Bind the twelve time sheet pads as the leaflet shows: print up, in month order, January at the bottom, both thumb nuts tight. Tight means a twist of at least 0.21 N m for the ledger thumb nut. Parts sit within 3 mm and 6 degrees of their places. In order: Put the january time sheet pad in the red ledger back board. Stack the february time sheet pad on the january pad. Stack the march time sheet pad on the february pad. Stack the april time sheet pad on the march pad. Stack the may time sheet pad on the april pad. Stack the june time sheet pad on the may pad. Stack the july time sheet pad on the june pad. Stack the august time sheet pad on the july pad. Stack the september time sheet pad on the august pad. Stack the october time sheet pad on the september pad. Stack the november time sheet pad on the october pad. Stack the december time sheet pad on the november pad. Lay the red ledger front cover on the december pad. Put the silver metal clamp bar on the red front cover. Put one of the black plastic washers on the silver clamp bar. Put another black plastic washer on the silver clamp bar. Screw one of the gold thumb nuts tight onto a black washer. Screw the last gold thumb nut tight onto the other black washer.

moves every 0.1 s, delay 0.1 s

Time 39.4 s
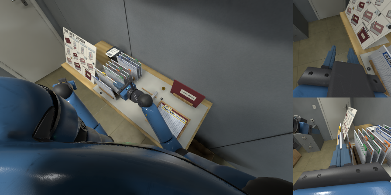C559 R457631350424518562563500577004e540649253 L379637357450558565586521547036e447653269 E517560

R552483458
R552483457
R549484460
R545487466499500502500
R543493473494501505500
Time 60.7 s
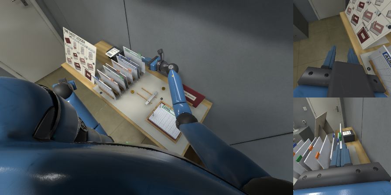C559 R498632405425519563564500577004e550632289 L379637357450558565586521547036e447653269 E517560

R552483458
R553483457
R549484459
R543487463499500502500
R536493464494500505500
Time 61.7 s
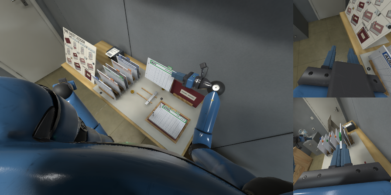C559 R541623359423521560563534570004e564649257 L379637357450558565586521547036e447653269 E517560

R520512450471503520500
R521512450471503521500
R521511449471503521500
R520511450471502520500
R519511453473502519500
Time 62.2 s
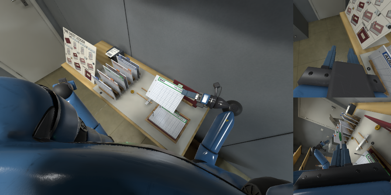C559 R552630331418521553543585532004e562653240 L379637357450558565586521547036e447653270 E517560

R518512457475502518500
R514516466480502514500
R509521476486501510500
R505525486492500506500
R502527494496500504500
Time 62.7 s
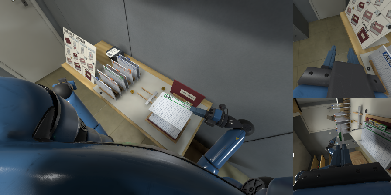C559 R560638311415518549517598492004e555654230 L379637357450558565586521547036e447653270 E517560

R501524498
R501518500
R500513500
R500510500
R500508500
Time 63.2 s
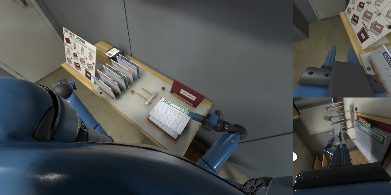C559 R561650309414517548514598489004e553654228 L379637357450558565586521547036e447653270 E517560

R500506500
hold
hold
hold
R500507500501500501500
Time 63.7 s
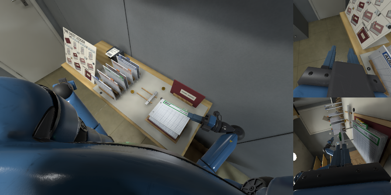C559 R561653309414517548514598489004e553654228 L379637357450558565586521547036e447653270 E517560

R500515499502500502500
R501520499502500503500
R501522499502500503500
R500523500502500503500
R500523500
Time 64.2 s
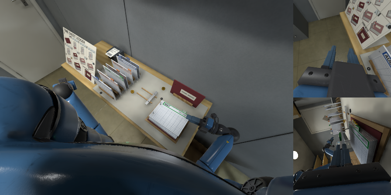C559 R561661309413513548510599492004e552654227 L379637357450558565586521547036e447653270 E517560

R500520499501500502500
R500514499501500502500
R500507500
hold
hold
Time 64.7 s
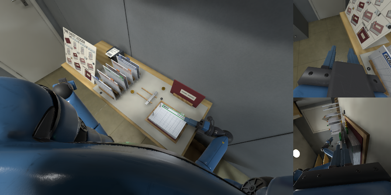C559 R561670309413509549507600494004e553654228 L379637357450558565586521547036e447653270 E517560

hold
R500500499500500500513
hold
hold
R500499500
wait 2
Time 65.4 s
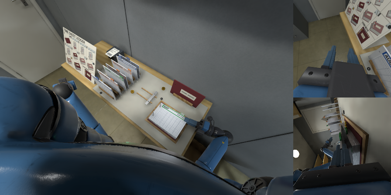C559 R561671308413510549508599494008e553654228 L379637357450558565586521547036e447653270 E517560

hold
hold
R504499497500502500500
R511498493500505500500
R516494490500506500500
R517487490500506500500
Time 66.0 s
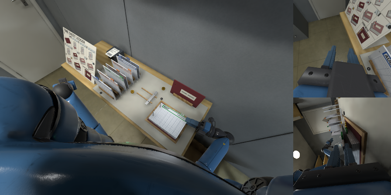C559 R563670307415510552507600493017e552654227 L379637357450558565586521547036e447653269 E517560

R513476494500505500500
R507463500
R500453507502500499500
R492445513505499497500
R478450519509499494500
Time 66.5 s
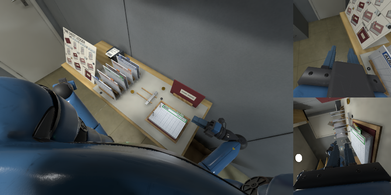C559 R569654306419510558508599494017e551654227 L379637357450558565586521547036e447653270 E517560

R461465526515498489500
R448479531519497486500
R441489533521497484500
R438494535522498483500
R438495535523498482500
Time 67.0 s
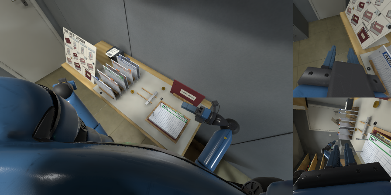C559 R547637321419513557530593521017e551653224 L379637357450558565586521547036e447653270 E517560

R438495535523497482500
R438495536523497482500
R437496536523498482500
R437496535523498482500
R437495535523497482500
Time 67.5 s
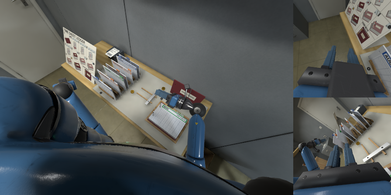C559 R513634341421516559555561557017e555654232 L379637357450558565586521547036e446653270 E517560

R438495535522497482500
R443496532520498484500
R451497527518498486500
R456500525515498488500
R459504524512499490500
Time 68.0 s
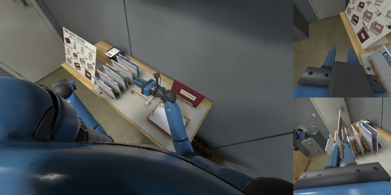C559 R482632359423517561564516575017e549651251 L379637357450558565586521547036e447653269 E517560

R463510523508499493500
R468517522
R475521518501500499500
R482522513
R488523509
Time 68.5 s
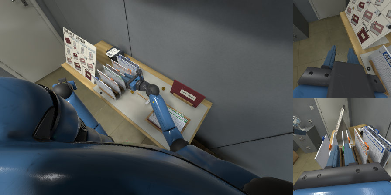C559 R464638371424517562563501577017e540646264 L379637357450558565586521547036e447653269 E517560

R491523507
R493521505
R494518504
R496512503
R498505501
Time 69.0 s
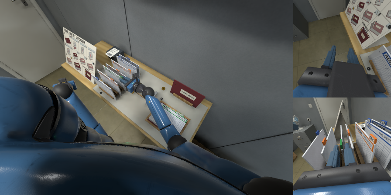C559 R459650375424517562563501577017e538644267 L379637357450558565586521547036e447653270 E517560

hold
hold
R500500500500500500483
hold
hold
hold
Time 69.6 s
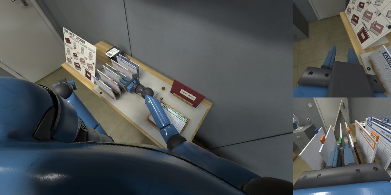C559 R458651376424517562563501577010e537644267 L379637357450558565586521547036e447653270 E517560

hold
hold
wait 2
R502490498
R503479497
R506467495
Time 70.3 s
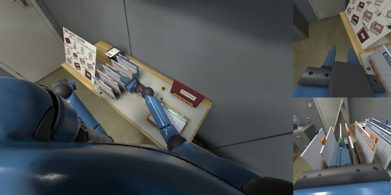C559 R459648375424518562564500577004e538644267 L379637357450558565586521547036e447653269 E517560

R511459491
R520463483
R530472476
R541479468
R548482462
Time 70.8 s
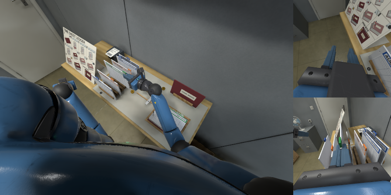C559 R470631366424518562564501577004e542647262 L379637357450558565586521547036e447653269 E517560

R552483458
R553483457
R549485460
R544487465499500501500
R541492470494501505500
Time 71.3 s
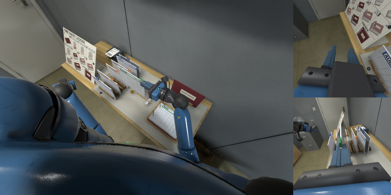C559 R497622344424518562564501577004e553653242 L379637357450558565586521547036e446653270 E517560

R540499473488501509500
R541506477481502514500
R542510479475503518500
R543511479472503519500
R543511479471503520500
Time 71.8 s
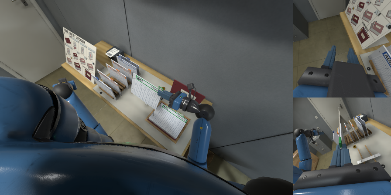C559 R520624330422521559561541568004e555654229 L379637357450558565586521547036e447653270 E517560

R543512479471503520500
R543512479471504520500
R544512479471504520500
R544512479471503520500
R542511480472503519500
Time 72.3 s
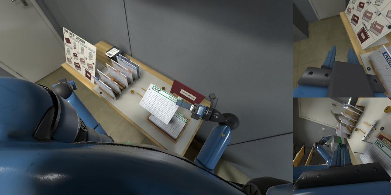C559 R544631317417521552539588528004e553654226 L379637357450558565586521547036e447653270 E517560

R538511482474503517500
R529516486480502514500
R521522491486501510500
R512526495492501506500
R506526497496501503500
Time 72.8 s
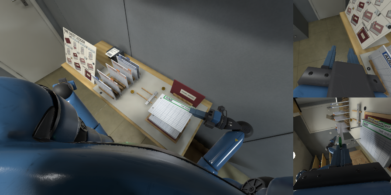C559 R560640309414518548516598491004e554654229 L379637357450558565586521547036e446653270 E517560

R502523499
R500518500500500501500
R500513500
R500510500
R500508500
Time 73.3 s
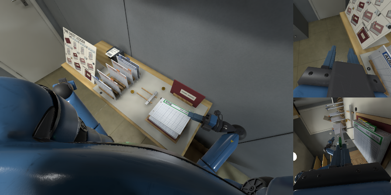C559 R561651309414517548514598489004e553654228 L379637357450558565586521547036e447653270 E517560

R500506500
hold
hold
hold
R500506499501500502500
